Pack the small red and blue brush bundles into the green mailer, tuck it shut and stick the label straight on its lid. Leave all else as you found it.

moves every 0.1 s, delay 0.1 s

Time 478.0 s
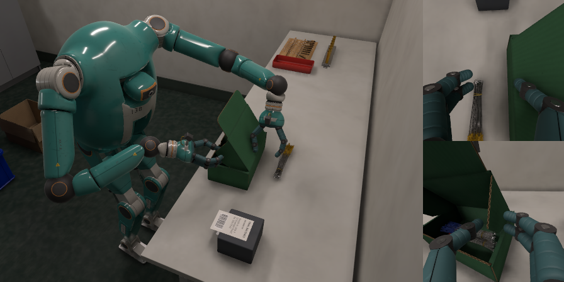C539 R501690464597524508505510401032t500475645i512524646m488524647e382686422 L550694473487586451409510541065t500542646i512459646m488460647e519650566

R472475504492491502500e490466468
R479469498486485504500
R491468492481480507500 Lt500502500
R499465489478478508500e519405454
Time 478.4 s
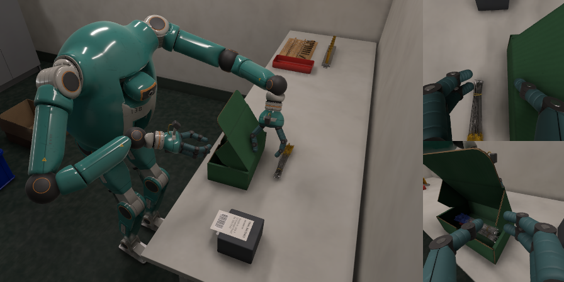C539 R494678464592532521525492404032t500475645i512524646m488524647e382663404 L550694473488586451409510541066t500542646i512459646m488460647e519650566

R499461491476480509500e518411470
R497457498475482509500e519426484
R496456510473484510500e529447493
R498460521471486510500e546461502 Lt500501500
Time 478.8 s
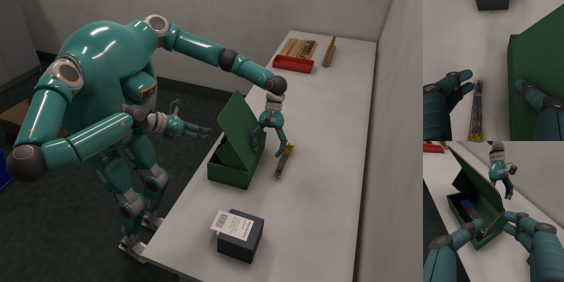C539 R493658465578556528555461426032t500475645i512524646m488524647e392631396 L550694473488586451409511541066t500542646i512459646m488460647e519650566

R505470534469486508500e568469512
R514481541469487506500e581472523 L500500500
R520493543472489505500e581477533 Lt500500499
R522497539477491503500e568479538
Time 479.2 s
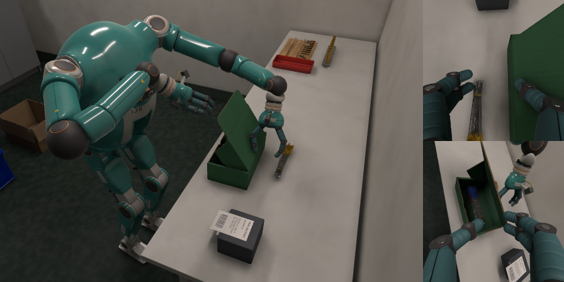C539 R498652480568571516569443455032t500475645i512524646m488524647e423619405 L550694473487586451409510541065t500542646i512459646m488460647e519650566

R518500529483493502500
R511501519489496501500 Lt500501500
R505501509495498500500
Lt500501501
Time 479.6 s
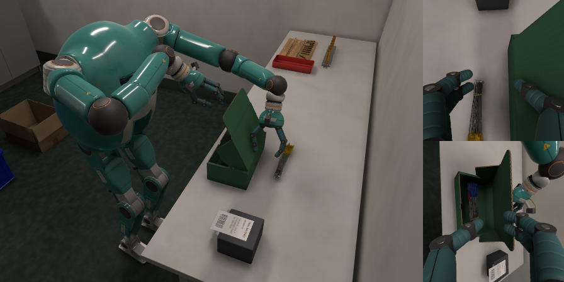C539 R503652489566575508573438472032t500475645i512524646m488524647e438615415 L550694473487586451409510541065t500541645i512459646m488460647e519650566

R500500500500500500500
hold
hold
R512494496503501507500
R523488493505501513500
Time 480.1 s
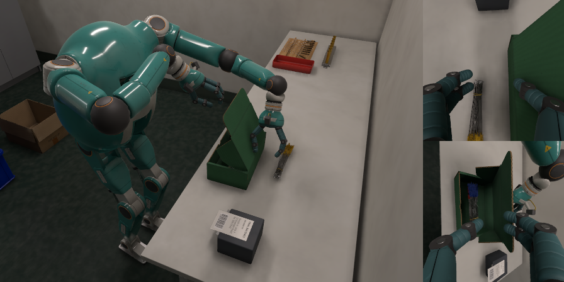C539 R505651488563577508575441470032t500475645i512524646m488524647e438614416 L550694473488586451410511541065t500541646i512459646m488460647e519650566

R524485493505501513500
R519489495504501510500
R511494498502500506500
R503498499501500502500
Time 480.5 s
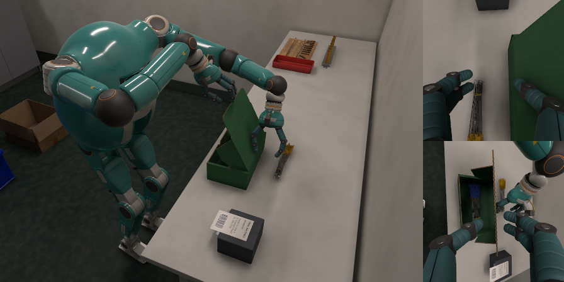C539 R513647486550585513583456467032t500475645i512524646m488524647e441611419 L550694473488586451409511541065t500541646i512459646m488460647e519650566

hold
R500500500
R501502501t500504500i500496500m500495500
R504512503499500498500t500505500
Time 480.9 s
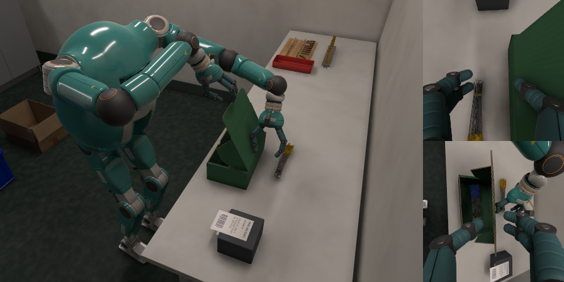C539 R513647486551585513583456466028t500477645i512522646m488522647e441611419 L550694473488586451410511541065t500542646i512459646m488460647e519650566

R507523505499500497500t500505500i500496500m500494500
R509525505t500505500i500496500m500494500
R509519503t500505500i500496500m500494500
R506510501t500505500i500496500m500494500
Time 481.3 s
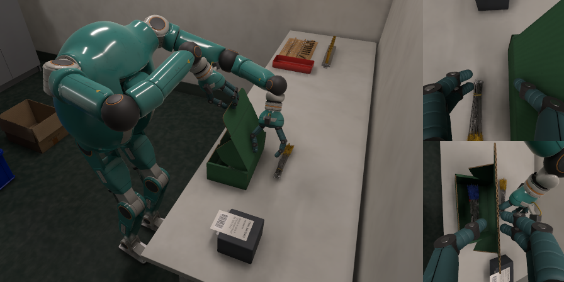C539 R517657488553584512582453467017t500483645i512518646m488516647e443617421 L550694473488586451409511541065t500542646i512459646m488460647e519650566

Rt500505500i500496500m500500499 Lt500501499
R500501500t500505500i500496500
Rt500505500i500496500m500501500
Rt500505500i500501500 Lt500501500
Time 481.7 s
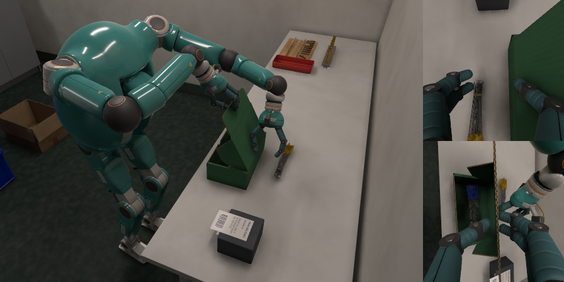C539 R517657488553584512582453467010t500488645i512514647m488516646e444617421 L550694473488586451409511541065t500542645i512459646m488460647e519650566

Rt500505500i500501500m500501500
Rt500505500
Rt500504498i500495499m500495499
Rt500510495i500489497m500489497 L499500501t500501501
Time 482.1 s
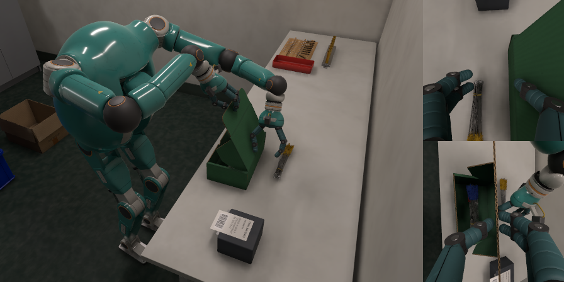C539 R517657488553584512582453467004t500494645i512515647m488516646e444617421 L550694473488586451409511541065t500542645i512459646m488460647e519650566

Rt500501500i500500501m500496500 L499501501
Rt500501500i500499500m500501500 L499501501t500500501
R500500501499500498500t500508496i500494497m500495498 L498502501
R498502501495500489500t500516491i500487494m500488495 Lt500501500
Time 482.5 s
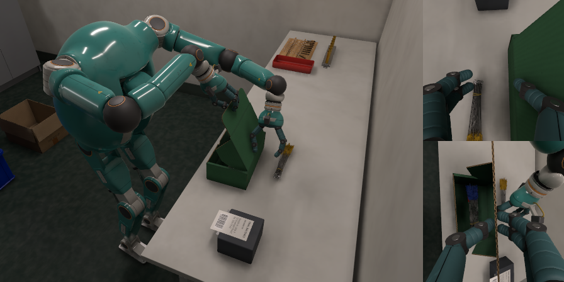C539 R517657488555583511580450467000t500496644i512512646m488512646e444617421 L550694474488586451410511541064t500540646i512459646m488460647e519651567

R495504502492500479500t500518489i500485493m500486494 L499502500
R493505503490500475500t500517490e495510495 L498501500
R493506503490500474500t500516491i500484493e498514498 L497501501
R493507504490500473500 L498501501
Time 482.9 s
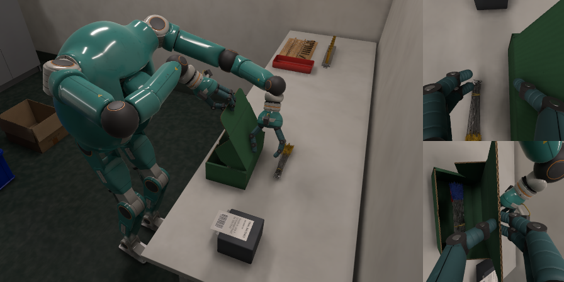C539 R515659489582558500556420477000t500498643i512513646m488511645e442622419 L549695474488586451409511541064t500541646i512459646m488460647e519651568

R492508504489499473500 L499503501
R493509504489499473500
R493511503490500473500t500514492i500481491e502533508 L499501500
R492514504490500473500e502534510 L499500500
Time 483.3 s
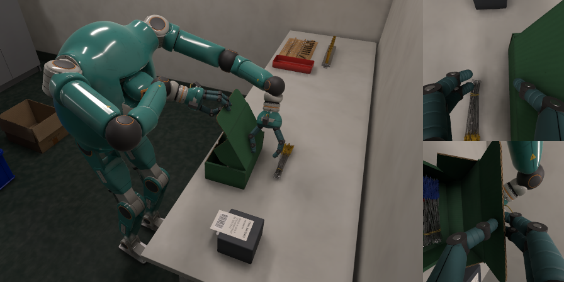C539 R511662490598521494521403491000t500499642i512515647m488512646e442635421 L549695474488586451409511541064t500541646i512459646m488460647e519651568

R494517503489500473500e501535512 Lt500502500
R496524502489500474500t500513493i500478490m500486494e499537514
R498531501489501475500e498537516 Lt500503500
R502536499491501480500t500511494i500477489m500484493e498533516
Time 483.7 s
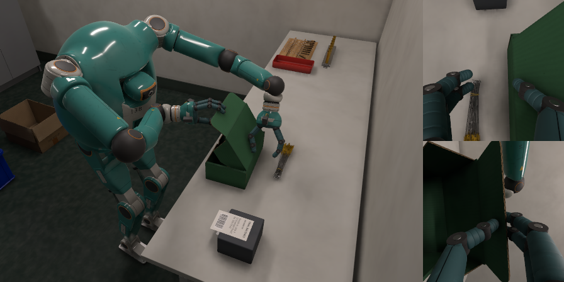C539 R509669492599487493487401504000t500500642i512516647m488513646e442650426 L549695474488586450409511541061t500538645i512459646m488460647e519651568

R508536496493500485500e498526514 L500501500t500506500
R513531493494500489500e499520511 L501501499t500509500
R515523492495501493500i500481492e500513509 Lt500510500
R511514494497501497500 L500501500t500510500
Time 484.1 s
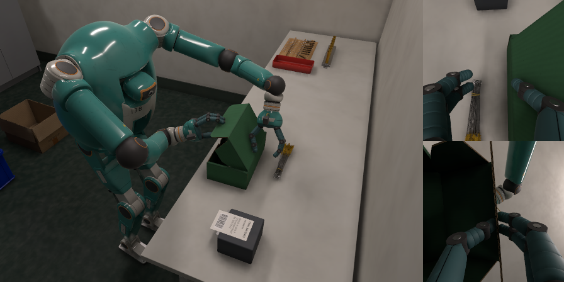C539 R511681491595468495469406512000t500497643i512512645m488513646e442660431 L549695474488586451409511541062t500538645i512459646m488460647e519651567

R507506496t500514492i500485493
L499501500t500510500
hold
Lt500510501
R504502498499501500500 Lt500510501
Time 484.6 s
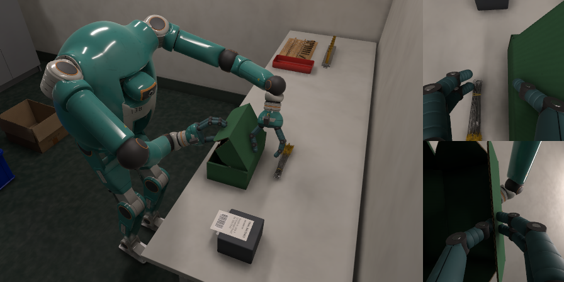C539 R512682490594467496468406512000t500497644i512511645m488513646e442660432 L550695474488586450409511541063t500540645i512459646m488460647e519651567

R505503499499501499500 Lt500510501
Lt500510500
Lt500510500
hold
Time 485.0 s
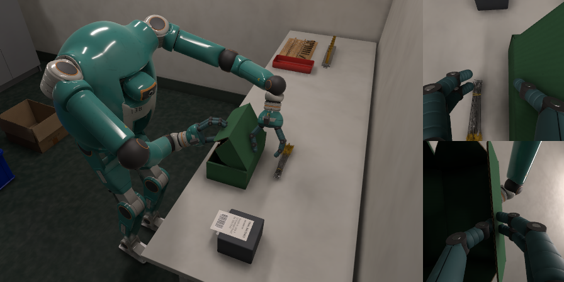C539 R512683491594465496466407513000t500497644i512511645m488513646e442661433 L550694474488586450409511541065t500541645i512459646m488460647e519651567

Lt500510500
hold
R504502499
R503502499500501501500
R503501499
Rt500515491i500486494
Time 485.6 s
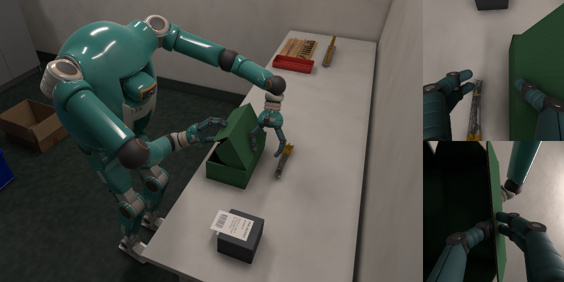C539 R512683491594465495466407513000t500497644i512511645m488513646e442661433 L550694474488586451410511541066t500542646i512459646m488460647e519651567

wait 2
R503502499
R503502500500502501500
Lt500508500
hold
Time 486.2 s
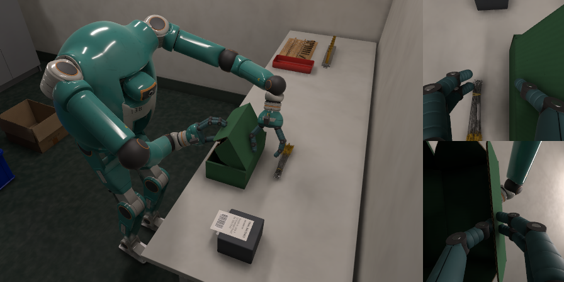C539 R512683491593465494466407513000t500497644i512511645m488513646e442662434 L550694474488586451410511541067t500543646i512459646m488460647e519651567

Lt500507500
hold
Rt500512494i500490496m500487495 Lt500506500
R504502498500501503500t500504498i500496499m500495499
R504502499501501505500t500499500i500501500m500501500
R505503499t500498500i500502500m500502500 Lt500505500
R505504498t500497500i500503500m500503500
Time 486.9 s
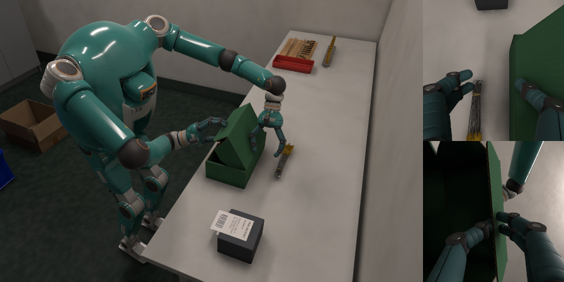C539 R512683492595468493469406512002t500495644i512513646m488516646e442662434 L550694474488586451410511541067t500543646i512459646m488460647e519651567

R506504497500501502500t500496500i500503500m500503500
R506504497500502503500t500483501i500513500m500511500 Lt500504500
R506507498503504508500t500476501i500522500m500520500
R505509499507507513500i500522499m500520499e501502503 Lt500504500
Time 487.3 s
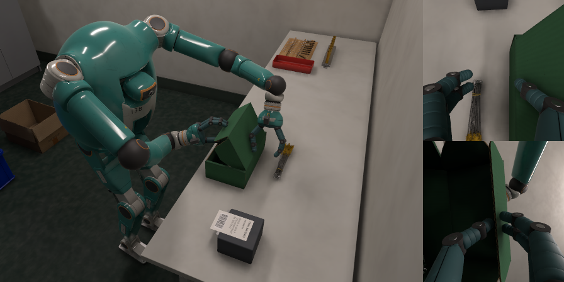C539 R513685491595471491472405512022t500485645i512523646m488525646e441663434 L550694474488586451410511541066t500543645i512459646m488460647e519651567

R502509500509509519500t500488500i500518499m500515499e502501503 Lt500504500
R500507501510509524500m500508499e501499501 Lt500504500
R497504501511509528500t500504499i500497500m500497500e502497500
R497498501511509529500t500508499i500489501m500489501e505494501 Lt500503500
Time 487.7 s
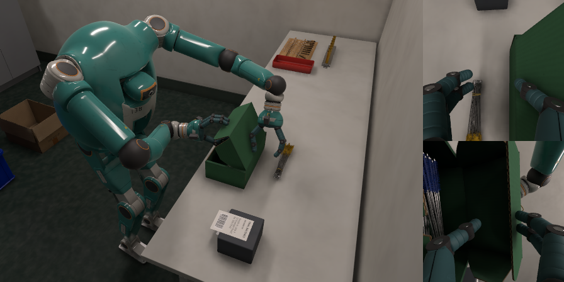C539 R513688492597507477507400497058t500470645i512543646m488546645e442663435 L550694474488586451410511541066t500542645i512459646m488460647e519651567

R497495502510509530500m500488501
R496495502509508530500i500492500 L498502500
R495497502508508530500t500498500i500494500m500491500e511493511 L498502501500500500500
R495500502507507529500t500491501m500489500e512493512 L498503501
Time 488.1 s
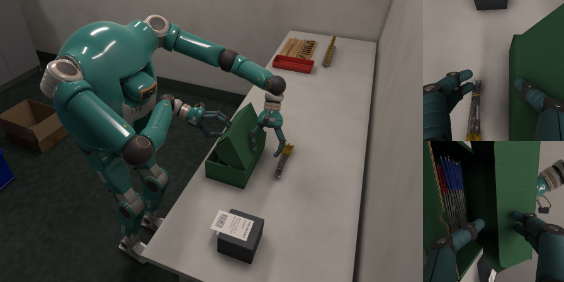C539 R510687493584545470541411481043t500477644i512534646m488540646e446660438 L549694474488586451410511541065t500542645i512459646m488460647e519651567

R495504502506504524500t500491501m500487500 L497503501t500503501
R494509501507501520500m500488500 L496504501
R494513501506500514500m500492500 L495505501
R494517502503500508500 L495507502
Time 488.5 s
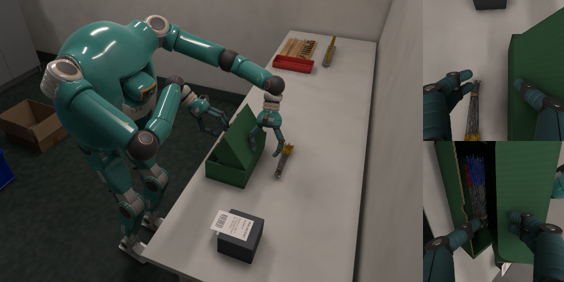C539 R506690495563573473567432471043t500469645i512530646m488527646e447661441 L548695474487586451410510541062t500539646i512459646m488460647e519651568

R494522502m500503501 L494508502t500506500
R494524502500500500500i500501501m500505501 L494510502t500508500
R494524502499500498500e494510501 L495512502t500510501
R495522502499500497500m500503500e495509501 L495513502t500512501
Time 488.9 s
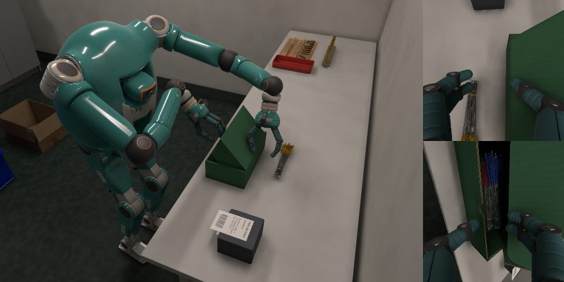C539 R503700496562573473567432471044t500468645i512530647m488529647e444666441 L547696475487586450409511541058t500535644i512459646m488460647e519652570

R496519501499500497500e495508501 L495514502t500514501
R497516501499500498500i500501500m500502500 L495515502t500516501
Ri500501500m500502500 L496515502t500518502
R501503500 Lt500519502
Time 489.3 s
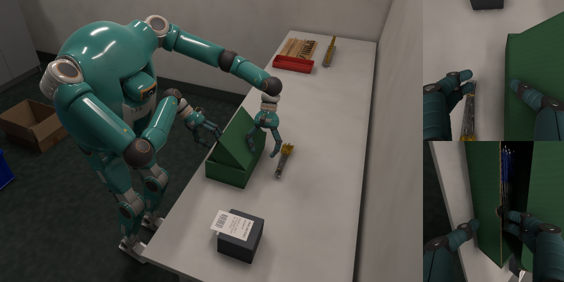C539 R501706497565571472565429472046t500468645i512531647m488531647e442669442 L546696475487586450409510541057t500533644i512459646m488460647e519653570

Lt500521502
Lt500522502
R501499500 Lt500523502
R499498501500500501500 L497513501t500524501
R496496502501500502500 L499511501502500500500t500525501
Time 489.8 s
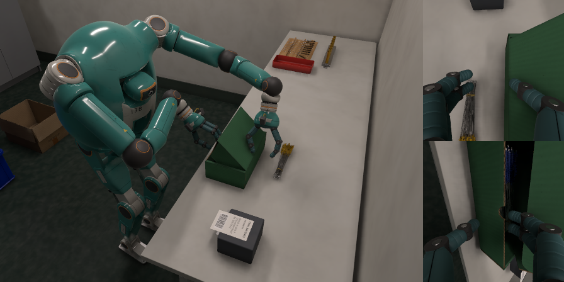C539 R501706497564571472565430472046t500468645i512531647m488531647e442669442 L547696475487586450409510541059t500536644i512459646m488460647e519653570

R493492503501501503500 L502508499t500526501
R490488504501501504500i500499500 L505503498501500500500t500523500
R491483505502501505500 L505498498501500500500
R493478504502501505500 L504493498501500500500t500510499
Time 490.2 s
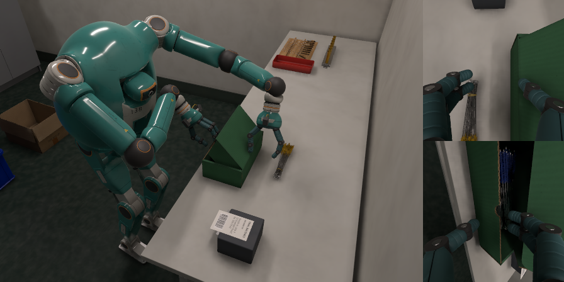C539 R497700499560576473569435469046t500468645i512531647m488531646e444669444 L549695474485586452409507541080t500557645i512459646m488460647e519651567

R495474503502500504500e508489503 L501486501t500503500
R498472501e512480499 L498483504t500491501
R502472498e515473497 L495484508t500485501
R506475497499500499500e514470495 L494486509t500486500
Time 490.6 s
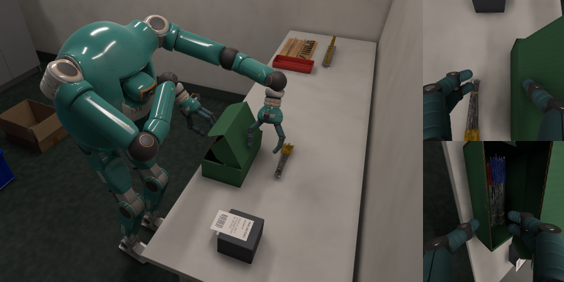C539 R497687499558577474570437468046t500468645i512531647m488532647e449661443 L547688476485587452409508541071t500548646i512459646m488460647e520648569

R510479496498500497500m500499500e512469495 L495490508500500501500e500501508
R513483495498500496500e510471494 L496493505
R512490494499501497500e506478494 L497499503t500498500
R509495495499501498500e504485495
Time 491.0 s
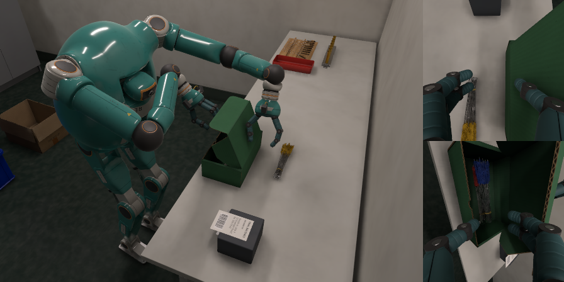C539 R501681497562574472567433469045t500468645i512531647m488531647e453649441 L546685478485586452409507541066t500542646i512459646m488460647e521649572

R505498498e501492497
hold
hold
hold
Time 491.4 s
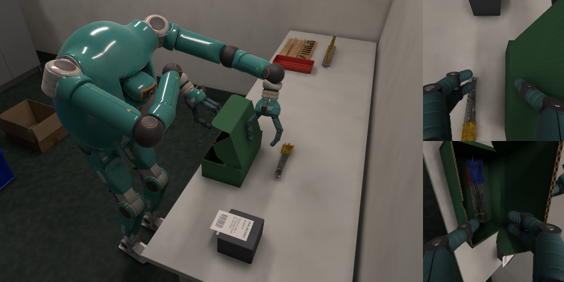C539 R503680497562573472567432470045t500468645i512531647m488531647e453647441 L546685478485586452409507541065t500542646i512459646m488460647e521648572

hold
hold
R489503497504502499500t500505500i500495500m500495500e496501492 L509498511500498501500t500492500i500508501m500508500
R478506493509506498500e490508485 L519495524500496503500t500488500i500512501m500512500
R475508486515510498500t500502500i500498500m500499500e480518478 L524490539499493506500t500488500i500512500m500512500
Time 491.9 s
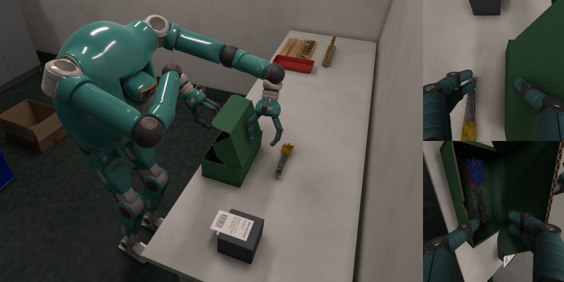C539 R499681496562574473565432465041t500471645i512528647m488529647e451648438 L549685481485586452408506539058t500538646i512463647m488463647e521648575

R476509480520513498500t500508498i500493498m500493499e470525471 L524485549498491509500t500498499i500502499m500502499
R480510475523514498500t500504499i500497499m500497499e461526467 L520482555497489510500t500490498i500508498m500508498
R484510472524514499500t500509498i500493499m500493499e455525466 L513483557496488510500t500497499i500502499m500503499
R490510470524514501500t500497501i500502501m500502501e451520467 L502483557495487509500t500490498i500508499m500508499
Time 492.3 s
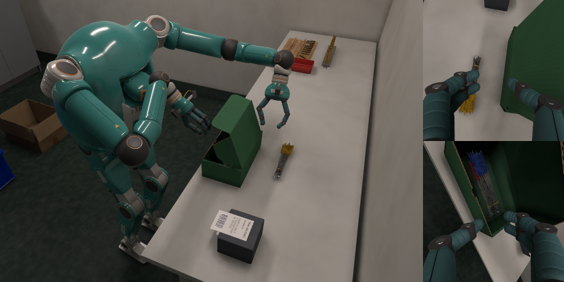C539 R490685487560578485553446435030t500477644i512523646m488524646e435659424 L558678503481582446403495525037t500527645i512472646m488473646e521646593

R495511469525514503500e449516469 L490484557494486508500t500501501i500501501m500501501
R500507469525513502500 L474487551493484506500t500496500i500503500m500503500
R504504472524512501500 L461492544492483505500t500503501i500499501m500498501e462493576
R506499479521511499500 L456496531492483503500e459486568
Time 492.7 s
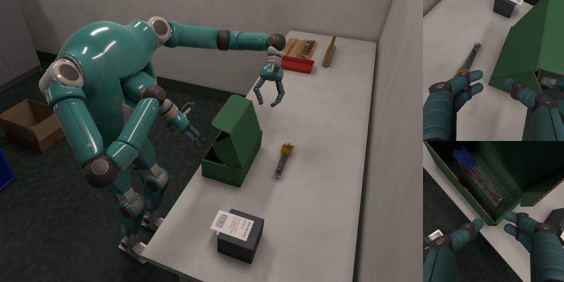C539 R489689472557582505536480409034t500474645i512525647m488525647e414664412 L549671528489573433401486500031t500524645i512475646m488476646e509645624

R506495486518511497500 L458501519492483502500t500503501e460484555
R506493490516510495500 L460505511492482502500
R506489493514510493500 L466506504493480502500
R506486497513511492500 L470508498493478503500e476485522
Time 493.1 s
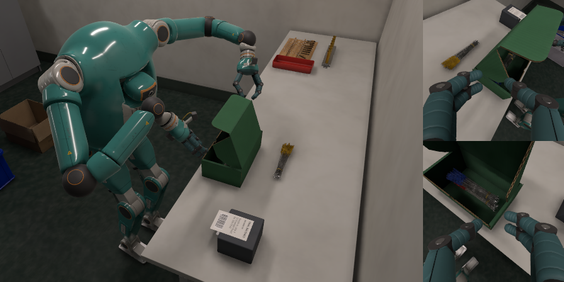C539 R491686468563577514522500403034t500474645i512525647m488525647e404668411 L534671534506566425404483478035t500527646i512474647m488475647e493637644

R506485499513512491500 L475509493493477503500e483502513
R507485500512512490500 L481509490493478503500e488532502
R508487501511510491500 L488509488494479503500e491557492
R510488500508508493500 L498506488495483502500e496553485
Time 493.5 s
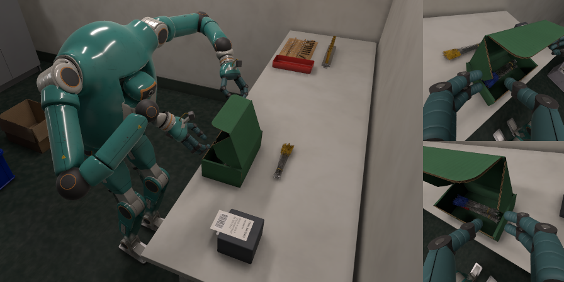C539 R494679467576563516505518402034t500474645i512525647m488525647e400674414 L524676530530559425418475448035t500527646i512474647m488475647e487648645

R510491498505505495500 L504503490497488501500
R506496498 L503502494499494501500
R502499499500501499500
hold
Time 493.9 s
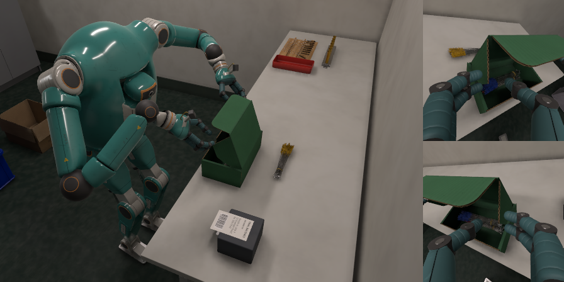C539 R497676467579559515501522403034t500474645i512525647m488525647e401676416 L525676527537557427425472440035t500527646i512474647m488475647e487657641

hold
hold
R508506497497499502500t500501500i500498500m500498500 L509506497503502499500t500498500i500502500m500502500
R516512494495499503500t500504500i500495500m500494500 L516511494506503498500t500495500i500505500m500505500
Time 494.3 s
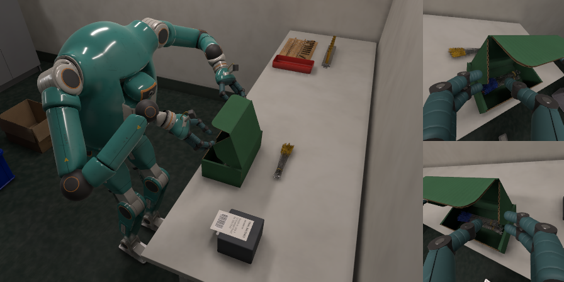C539 R498677467579559514501522402034t500474645i512525647m488525647e402676416 L525676527537557427424473440035t500527646i512474647m488475647e488657641

R518513495496499502500 L516512492t500495500i500505500m500505500
R514511497t500504500i500495500m500494500 L511511492502501499500t500495500i500505500m500505500
R507506499t500504500i500495500m500494500 L505506495t500495500i500505500m500505500
Rt500504500i500495500m500494500 Lt500495500i500505500m500505500
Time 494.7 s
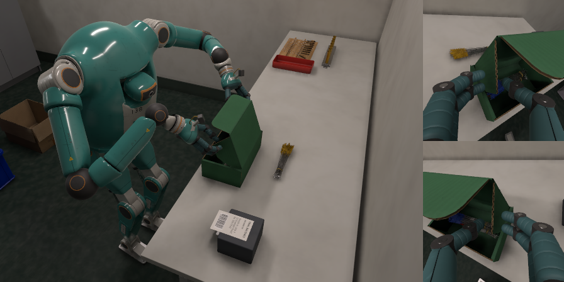C539 R504682465578562512502517401024t500478645i512520647m488519647e405676417 L531682523536560429422478441023t500521646i512480647m488480647e492658637

Rt500504500i500495500m500494500 Lt500495500i500505500m500505500
Rt500504500i500495500m500494500 Lt500495500i500505500m500505500
Rt500504501i500495500m500494500 Lt500495500i500505500m500505500
Rt500504501i500495500m500494500 Lt500495500i500505500m500505500
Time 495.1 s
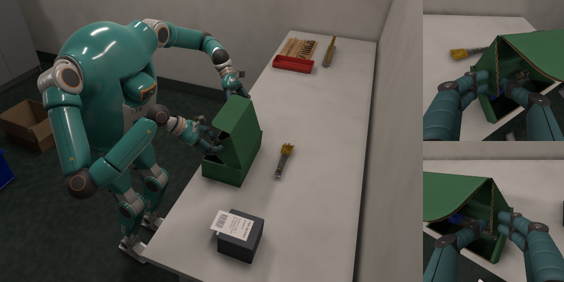C539 R504682465578562512502517401011t500484645i512513647m488511647e405676417 L531681523536560429422478441010t500514646i512486647m488487647e492658636

Rt500505500i500495500m500494500 Lt500495500i500505500m500505500
Rt500506500i500495500m500499499 Lt500495500i500503500m500506500
Rt500506500i500494500 Lt500495500i500500499m500500499
R501500501t500506500i500499500 L500500499499499501500t500497498i500504498m500503498
